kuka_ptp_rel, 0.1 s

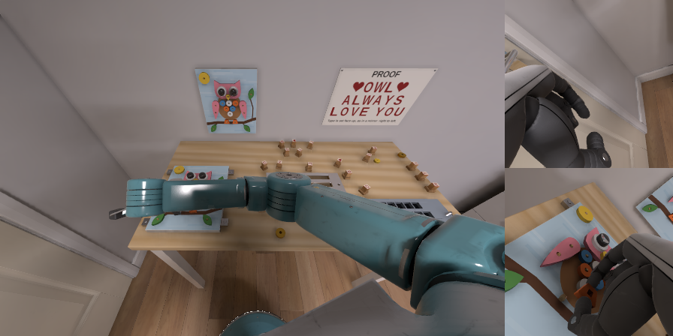R joints 68 -8 -76 80 18 -102 88, 509 82 55, 0 -1 -100, 96 -27 1, 7, tips 18 31 107, 18 61 108, 6 45 63. L joints 90 120 -85 136 72 -53 33, 334 471 166, 0 0 -100, -98 -17 0, 12, tips 17 -28 107, 17 -66 108, 7 -44 74. Torso joints 263. Base. Head -20 46. Camera 162 -27 519, 65 -24 -72, -34 -94 0

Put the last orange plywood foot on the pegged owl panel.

R: PTP_REL {A1 0.64, A2 -0.19, A3 -1.56, A4 -1.21, A5 1.16, A6 1.32, A7 1.45}
R: GRIP(0.0)
L: PTP_REL {A1 -0.03, A2 -0.06, A3 -0.10, A4 -0.10, A5 -0.05, A6 0.09, A7 -0.02}
L: GRIP(11.4)
